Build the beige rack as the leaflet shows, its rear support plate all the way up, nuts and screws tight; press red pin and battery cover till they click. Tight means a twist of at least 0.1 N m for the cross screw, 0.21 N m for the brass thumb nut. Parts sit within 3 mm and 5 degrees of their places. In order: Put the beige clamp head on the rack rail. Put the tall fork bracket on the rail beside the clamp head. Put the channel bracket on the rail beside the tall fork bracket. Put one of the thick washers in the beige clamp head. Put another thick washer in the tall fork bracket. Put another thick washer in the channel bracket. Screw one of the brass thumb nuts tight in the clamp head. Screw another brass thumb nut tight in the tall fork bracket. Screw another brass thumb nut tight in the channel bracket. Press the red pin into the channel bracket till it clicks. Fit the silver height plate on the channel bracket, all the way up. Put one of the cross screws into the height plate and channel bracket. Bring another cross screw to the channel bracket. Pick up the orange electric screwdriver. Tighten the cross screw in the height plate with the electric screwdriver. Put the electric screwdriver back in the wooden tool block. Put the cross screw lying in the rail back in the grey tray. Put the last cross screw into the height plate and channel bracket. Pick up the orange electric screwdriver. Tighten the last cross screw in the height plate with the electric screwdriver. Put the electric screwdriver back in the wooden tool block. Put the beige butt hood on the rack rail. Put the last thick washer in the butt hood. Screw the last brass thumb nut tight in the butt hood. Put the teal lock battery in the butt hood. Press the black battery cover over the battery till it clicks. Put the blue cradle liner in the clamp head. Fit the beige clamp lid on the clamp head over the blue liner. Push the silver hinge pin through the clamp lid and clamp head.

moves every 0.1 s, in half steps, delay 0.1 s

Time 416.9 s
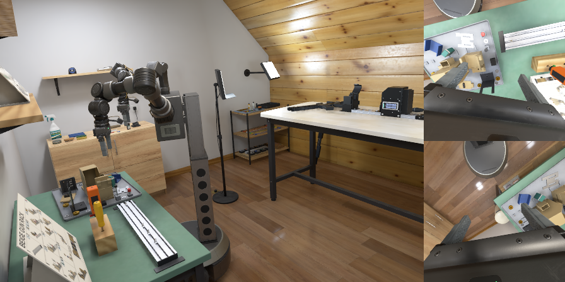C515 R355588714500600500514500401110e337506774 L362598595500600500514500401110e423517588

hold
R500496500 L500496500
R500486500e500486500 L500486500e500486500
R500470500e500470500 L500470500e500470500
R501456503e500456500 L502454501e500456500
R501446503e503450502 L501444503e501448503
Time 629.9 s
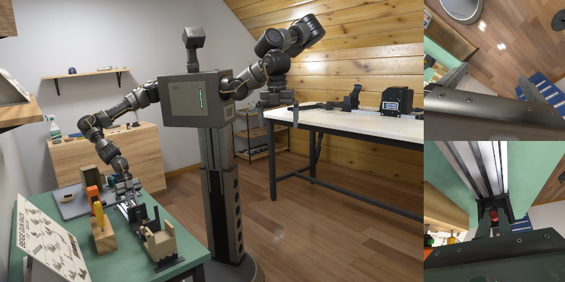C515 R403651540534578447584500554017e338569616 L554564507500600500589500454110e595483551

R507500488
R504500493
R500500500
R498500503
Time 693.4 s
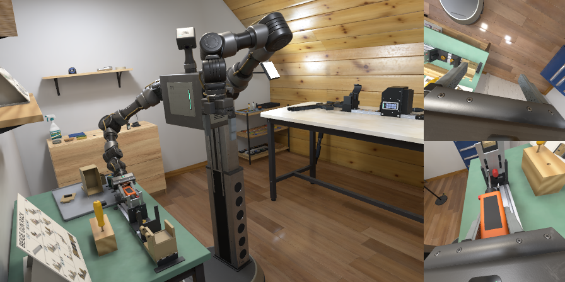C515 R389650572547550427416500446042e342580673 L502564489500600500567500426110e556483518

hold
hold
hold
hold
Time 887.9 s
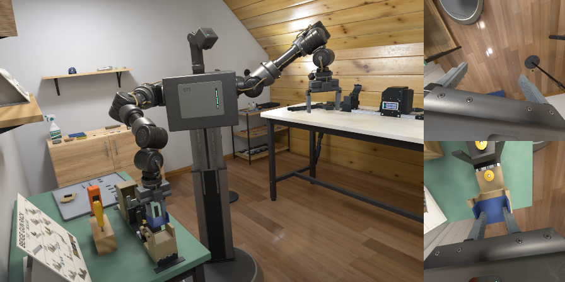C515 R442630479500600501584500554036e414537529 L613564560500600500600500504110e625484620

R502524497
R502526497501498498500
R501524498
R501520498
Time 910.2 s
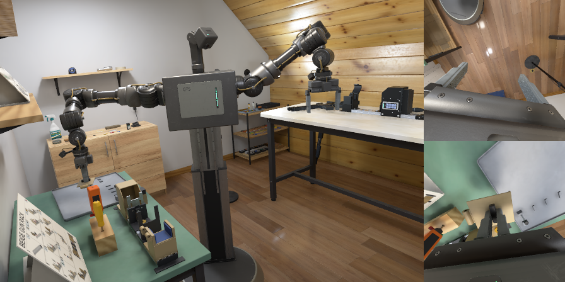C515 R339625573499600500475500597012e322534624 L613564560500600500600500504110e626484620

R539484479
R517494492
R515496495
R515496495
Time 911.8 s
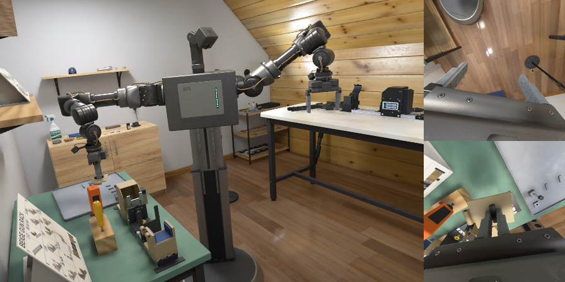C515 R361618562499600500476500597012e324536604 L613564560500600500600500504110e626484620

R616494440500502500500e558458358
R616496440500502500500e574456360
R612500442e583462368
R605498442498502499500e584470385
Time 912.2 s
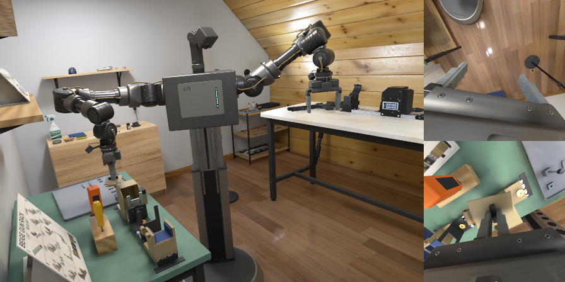C515 R384617550499600501477499597012e335528577 L613564560500600500600500504110e626484620

R597498444e586484400
R580498453e568490427
R558498463501502498500e554494449
R532500478
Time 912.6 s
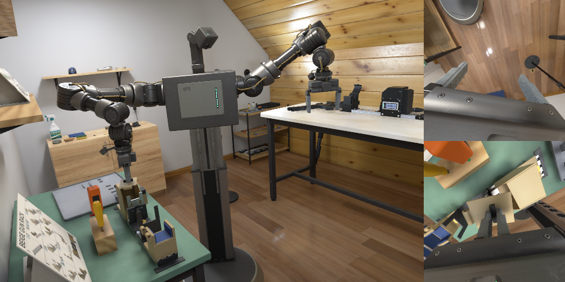C515 R402617540499600500478500598012e351523557 L613564560500600500600500504110e625484620

R512498491
hold
hold
R499498502
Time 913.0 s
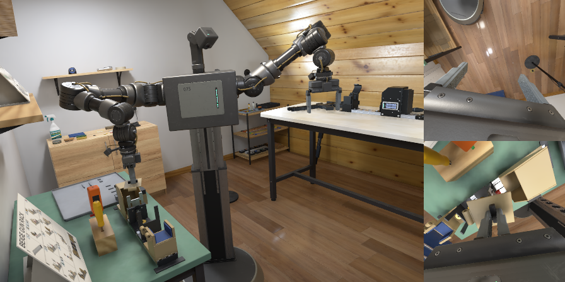C515 R407617537499600501479499598012e355523554 L613564560500600500600500504110e625484620

hold
B500500501
B500500508
B500500521
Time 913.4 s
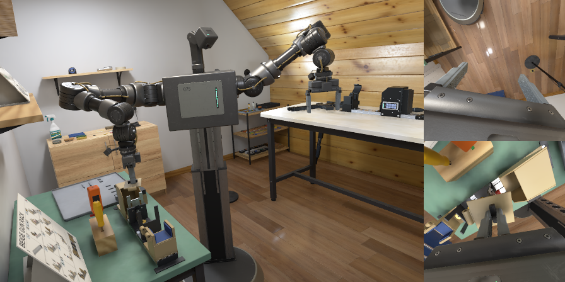C515 R407617537499600501479499598012e355523554 L613564560500600500600500504110e625484620

R502498501 L501500503 B500500538
L504500505 B500500552
B500500563
R504498500499498502500 B500500571
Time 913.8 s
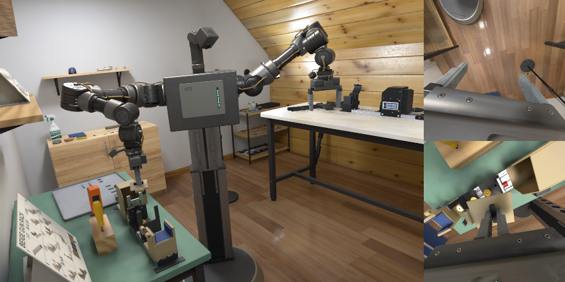C515 R417617530500600501470499595012e364523542 L620564573500600500599500513110e627484634

R503498499 B500500575
L499500502 B500500577
B500500573
B500500567
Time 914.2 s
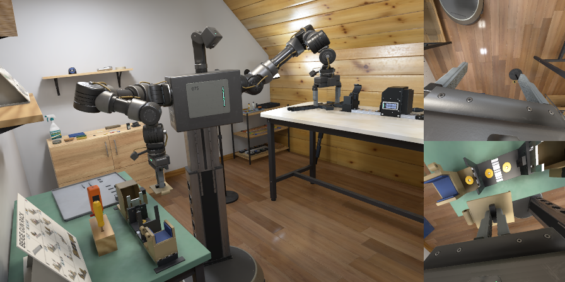C515 R442617519499600500450499587012e388523519 L632564603500600500594500533110e626484664

B500500559
B500500546
R497498501 L498498499 B500500531
B500500515
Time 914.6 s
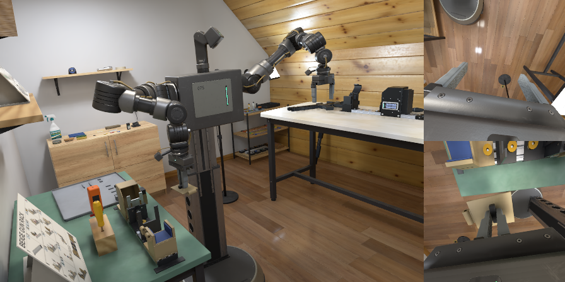C515 R462617515499600500437499578012e411523505 L637564628500600500588500548110e620484689

R494500499501502498500 L496498495 B503500503
B509500499
B517500499
B525500500
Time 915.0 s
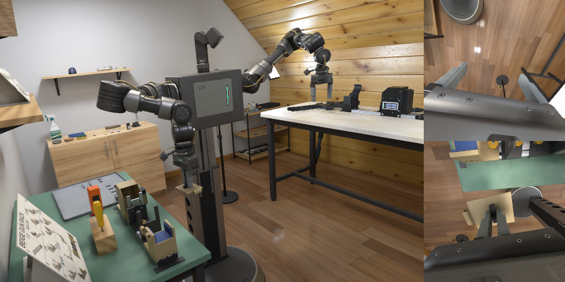C515 R467617513499600500435500576012e414523503 L637564633500600500586500551110e620484691

B533500499
B541500500
B547500500
B553500500
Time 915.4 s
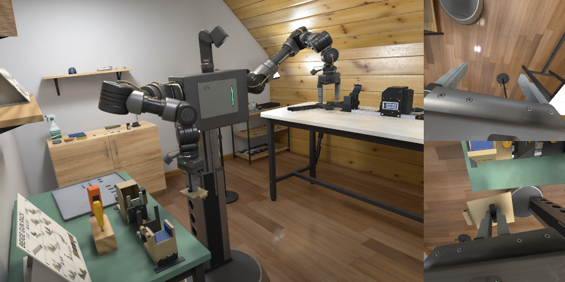C515 R474617502499600500435500576012e420523492 L644564622500600500586500551110e626484680

B559500500
R501500498 L502500497 B564500500
B568500500
B572500500
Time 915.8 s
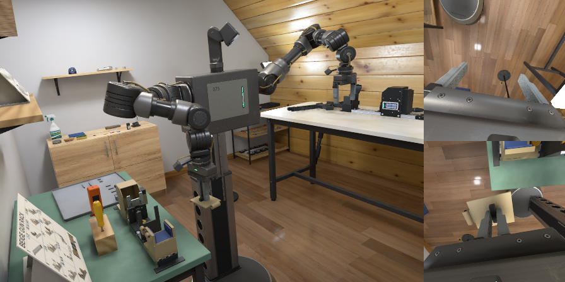C515 R484617485499600500435500576012e432523472 L654564604500600500586500551110e638484660

B573500500
B576500500
B576500500
B576500500
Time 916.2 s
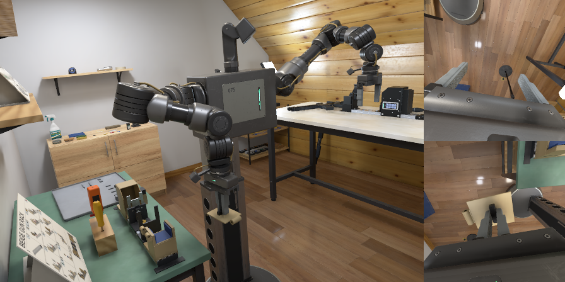C515 R501617456499600500435499576012e448523446 L671564575500600500586500551110e654484634

B576500499
B574500499
B571500500
B567500500
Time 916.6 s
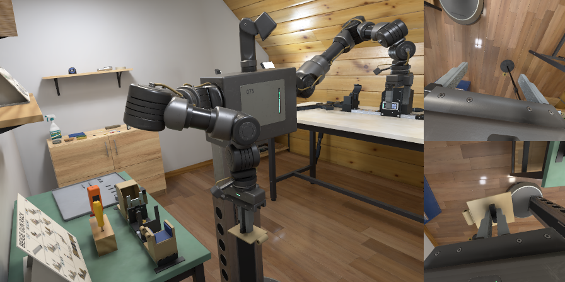C515 R517617430499600500435499576012e463523419 L687564548500600500586500551110e669484607

B562500500
B558500500
B551500500
B545500500
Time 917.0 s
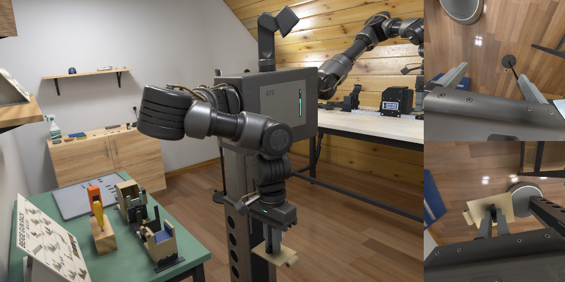C515 R530617407499600501435499576012e476523397 L700564526500600500586500551110e683484585

B538500500
B531500500
B523500500
B515500500
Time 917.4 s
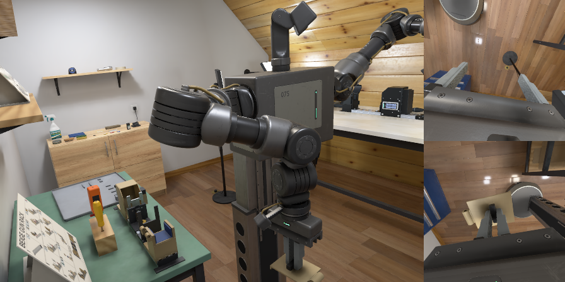C515 R538617394499600501435499576012e485523383 L708564513500600500586500551110e691484571

hold
B501500497
B500500492
B500500484
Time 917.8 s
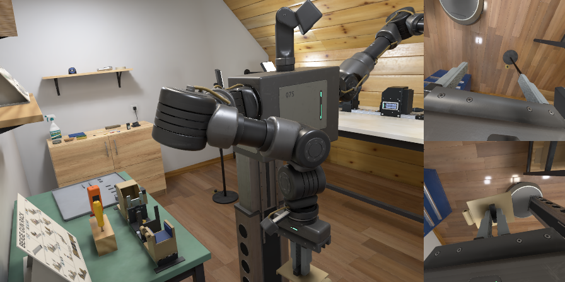C515 R540617390499600500435499576012e487523380 L711564508500600500586500551110e693484567

B500500477
B500500471
R497500498 L499500495 B500500465
B500500458
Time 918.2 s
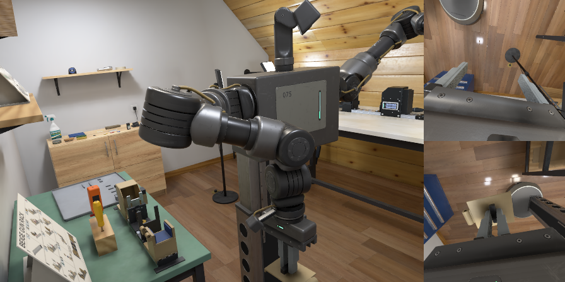C515 R533617391499600500440499580012e479523384 L710564499500600500589500546110e696484559

B500500452
B500500447
B499500442
B500500435
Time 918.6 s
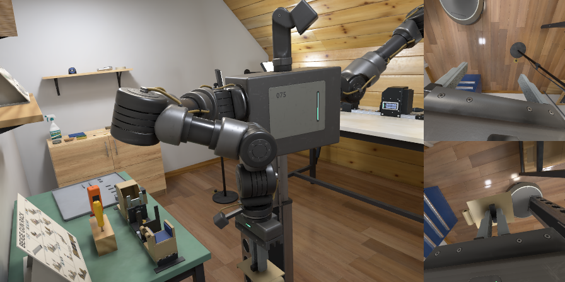C515 R516617395499600500450499587012e461523395 L706564479500600500594500534110e700483540

L498500499 B500500431
R497498501 B500500426
B500500423
B500500420
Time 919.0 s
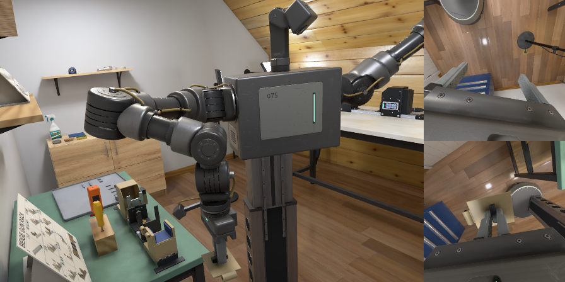C515 R493617405499600501468499595012e439523416 L695564451500600500599500515110e701483512

B500500417
L500498500 B500500414
B500500412
B500500410
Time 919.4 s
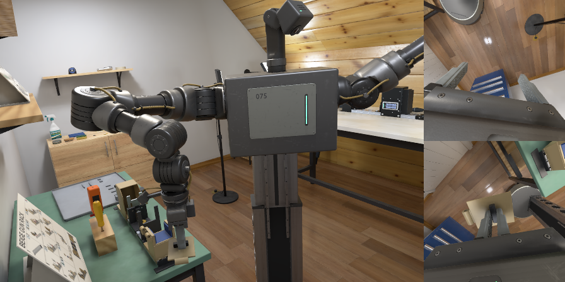C515 R468617423500600501491499600012e418523446 L675564420500600500600500492110e695483478

B500500410
L499500502 B500500408
R501498503 B500500409
R501498503 B500500411
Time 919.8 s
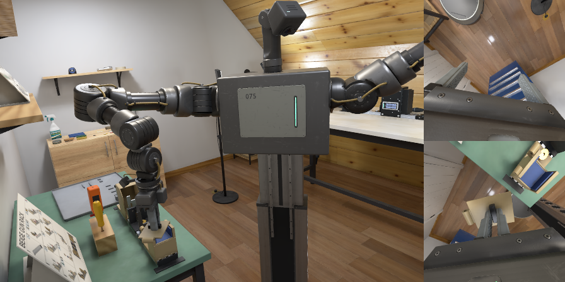C515 R448617445500600501514499599012e404523484 L650564396500600500595500469110e680483444

B500500411
B500500412
B500500414
B500500416
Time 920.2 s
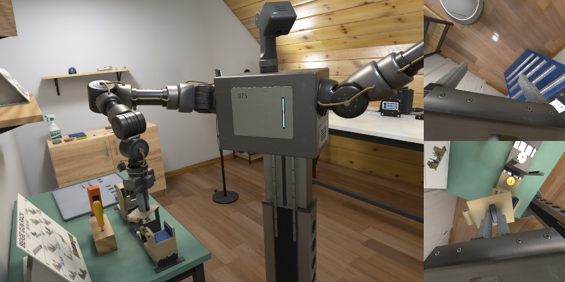C515 R432617478500600501541499591012e400523522 L611564374500600500583500444110e657483415

B500500421
B500500424
B500500429
L504500500 B500500432
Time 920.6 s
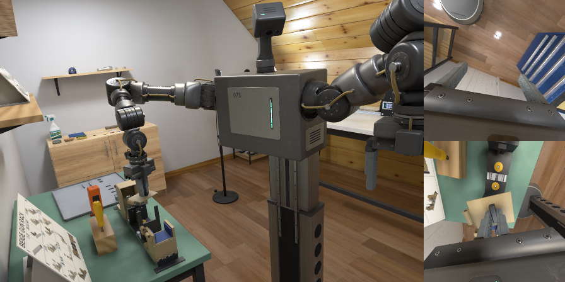C515 R425617507500600501561499580012e404523558 L577564365500600500568500427110e630483395

R501498498 B500500438
B500500444
B500500448
B500500454
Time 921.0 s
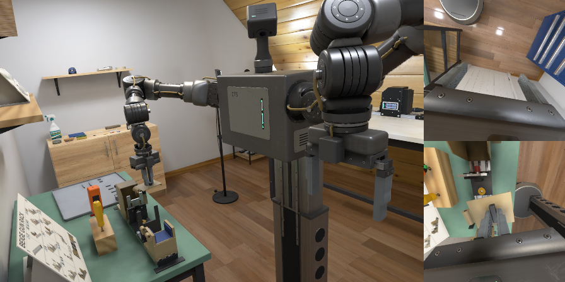C515 R425617531500600501574499567012e414523584 L549564364500600500553500416110e607483383

L503500499 B500500461
B500500467
R501498498 B500500473
L503500499 B500500480
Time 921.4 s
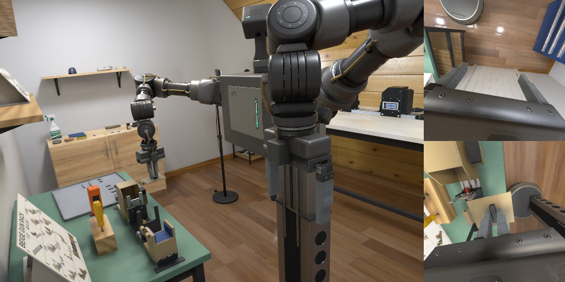C515 R428617546500600501581499558012e422523600 L531564366500600500543500410110e591483378

B500500487
R501498498 L503500499
hold
R501498498 L503500499
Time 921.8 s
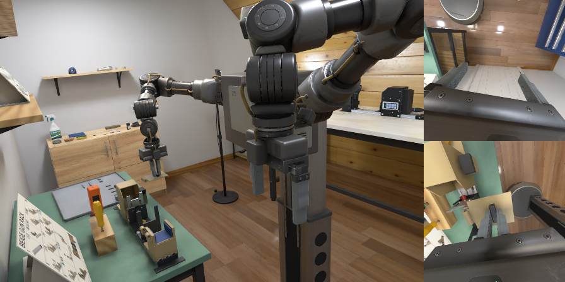C515 R429617551500600501584499555012e426523606 L524564367500600500539500408110e585484377

hold
hold
hold
R504498486
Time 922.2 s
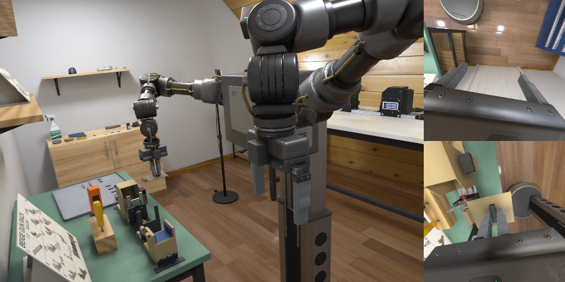C515 R429617551500600501584499555012e426523605 L525564367500600500539500408110e585484377

R507498465
R512498437
R518500417
R522502399
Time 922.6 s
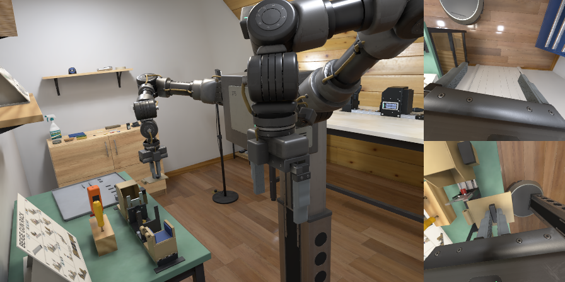C515 R430617545500600501584499555012e424523599 L525564367500600500539500408110e585484377

R523506390e481498381
R523506385
R524508384
R526508385
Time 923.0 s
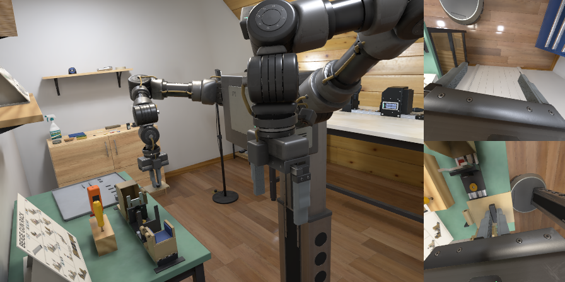C515 R435618522500600501584499555012e420523577 L525564367500600500539500408110e585484377

R524510384
R521510384499502502500
R522514387e522512387
R522522394e526520396
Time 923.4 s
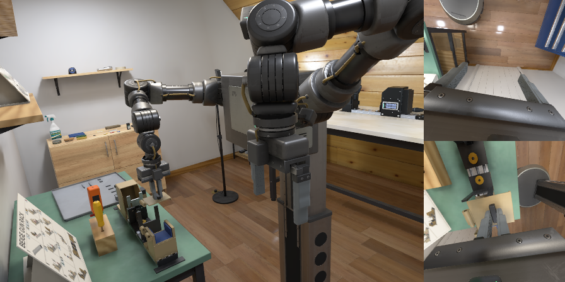C515 R439621500500600501584499554012e421526554 L525564367500600500539500408110e585484377

R520532405e528524407
R515532425
R508522444
R504512470
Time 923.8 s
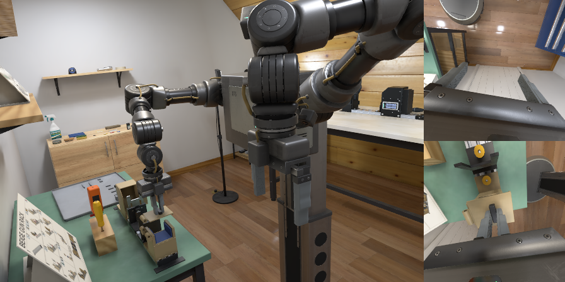C515 R442626483500600501584499554012e426530535 L525564366500600500539500408110e585484377

hold
hold
hold
hold
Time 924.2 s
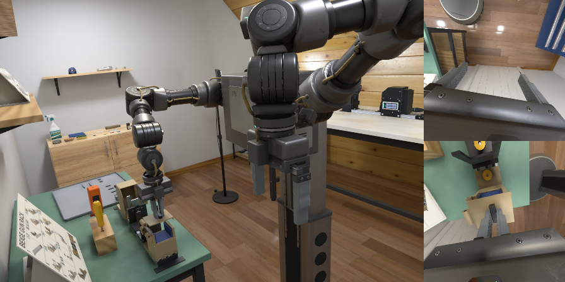C515 R443627480500600501584500554012e428532532 L525564367500600500539500408110e585484377

hold
hold
R501498503
hold
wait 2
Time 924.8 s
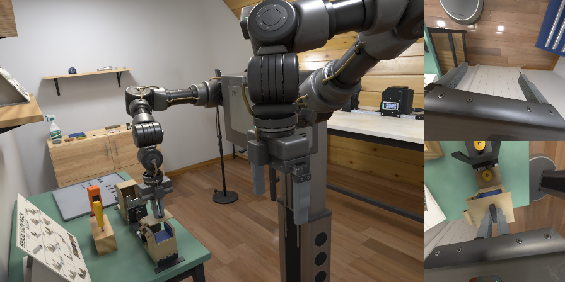C515 R443627480500600501584500554012e428532532 L525564367500600500539500408110e585484377

hold
R501510498
R502520497502502501500
R502526497
R502522497
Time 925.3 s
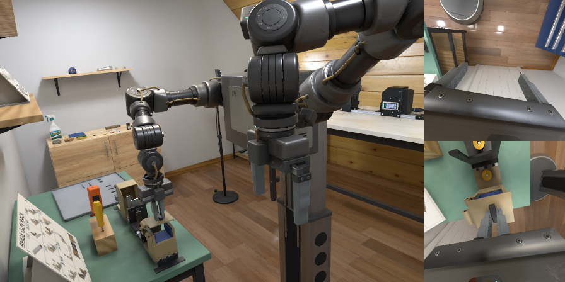C515 R443630479500600501585500553012e428533531 L525564367500600500539500408110e585484377

R501518498
R502514501
R501508503
hold
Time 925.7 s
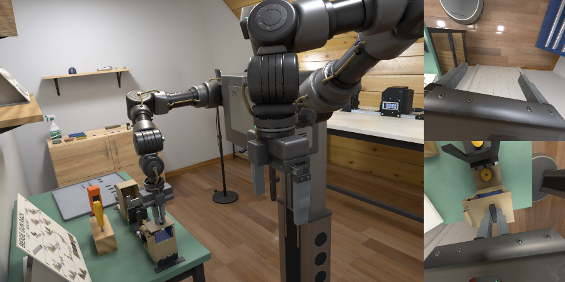C515 R443633479500600502585500553012e429536530 L525564367500600500539500408110e585484377

R500500500
hold
hold
R500504500
R500508500
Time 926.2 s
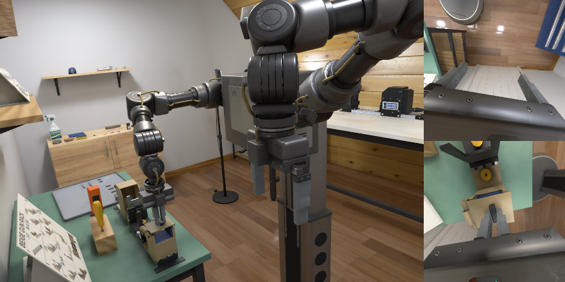C515 R443634479500600502585500553012e429537530 L525564367500600500539500408110e585484377

R500512500
R500512500
hold
hold
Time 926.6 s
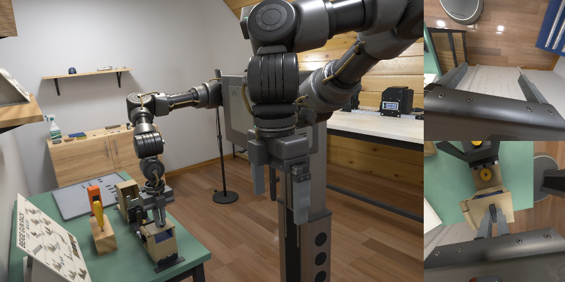C515 R443636479500600501585500553012e429539530 L525564367500600500539500408110e585484377

hold
R500502500500500500513
R500498500
R500490500
R499480502
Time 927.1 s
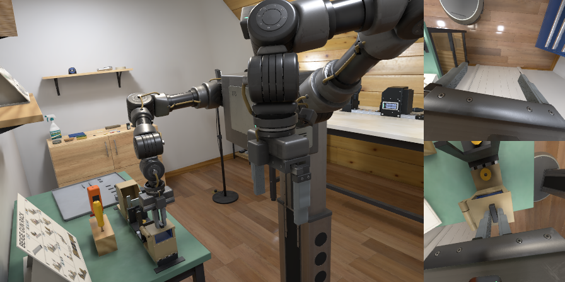C515 R443636479500600501585500553015e429539530 L525564367500600500539500408110e585484377

R499470502
R499468502
R500478500
hold
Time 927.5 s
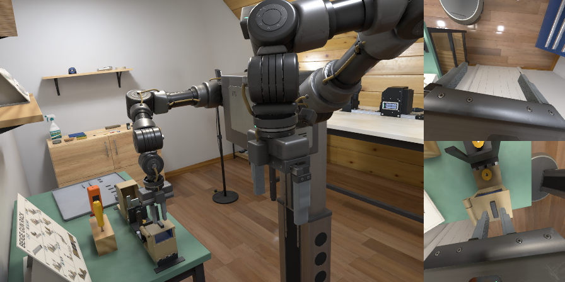C515 R443631479500600501585500553025e428536531 L525564367500600500539500408110e585484377

R500498500
hold
hold
R500482504500500500506
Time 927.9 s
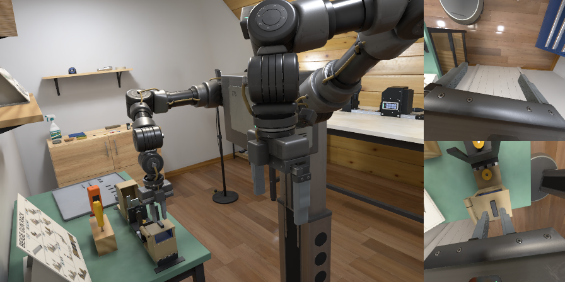C515 R443630479500600501585500553025e428535531 L525564367500600500539500408110e585484377

R495464509499502502500e494466513
R481446528498508503500
R467442550494514506500
R450456575490522508500
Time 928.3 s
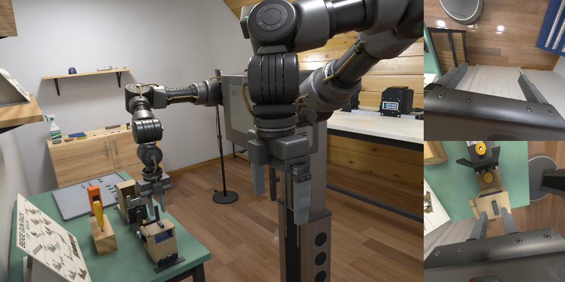C515 R441623482498600500586501551031e427530533 L525564366500600500539500408110e585483377

R437476593488528509500
R429494605486532508500
R429498605486530508500e477500638
R429498605483530508500e488498643
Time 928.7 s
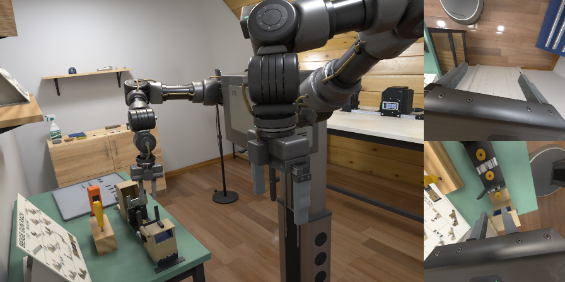C515 R429619500492599493594510534031e421526555 L525564367500600500539500408110e585484376

R430496603483530508500
R429496605484532507500
R432498604484530507500
R431500606482530506500
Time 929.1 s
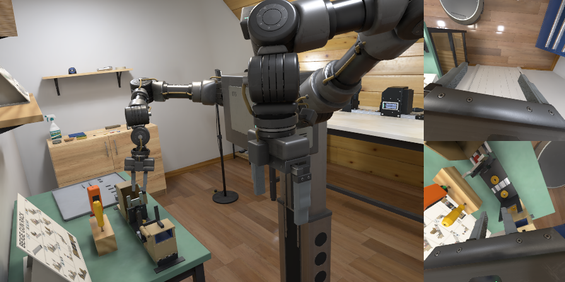C515 R416618520484598485598518512031e420527583 L525564367500600500539500408110e585484377

R429498605481530505500
R429496605481530505500e546516629
R430496603481530505500e552514618
R430496603481530505500e557516610
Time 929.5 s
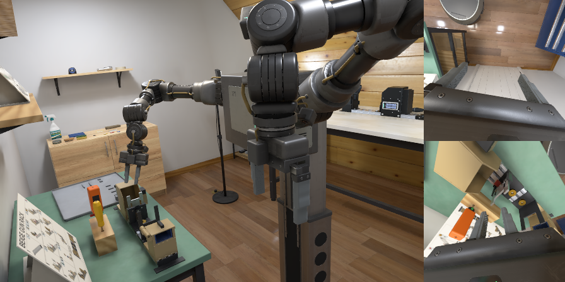C515 R402618540477594476597521490031e426531610 L525564367500600500539500408110e585484377

R430498603479528504500e559522599
R429498605477528503500e563520592
R429500605477528503500e560514579
R430502603478528501500
